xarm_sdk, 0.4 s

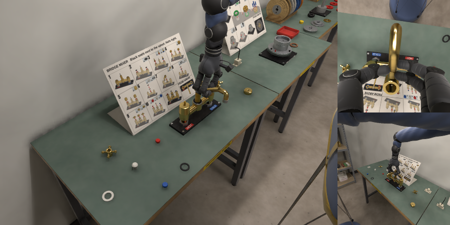R 573 -311 164, 1 1 -100, 21 98 1, 10, tips 0 -19 158, 15 14 160, -15 13 160. Camera 313 507 844, 34 -64 -69, -88 -47 0
arm.set_servo_cartesian([573.1, -311.5, 163.9, 179.4, 0.4, 167.6])
arm.set_gripper_position(58)
arm.move_thumb(0.0, -19.2, 158.2)
arm.move_index(15.2, 14.0, 160.2)
arm.move_middle(-15.2, 13.2, 159.7)

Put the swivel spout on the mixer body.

arm.set_servo_cartesian([573.2, -311.9, 156.4, 182.1, 1.0, 169.3])
arm.set_gripper_position(0)
arm.move_thumb(0.0, -3.3, 148.2)
arm.move_index(15.2, -1.0, 151.2)
arm.move_middle(-15.2, 1.2, 153.6)
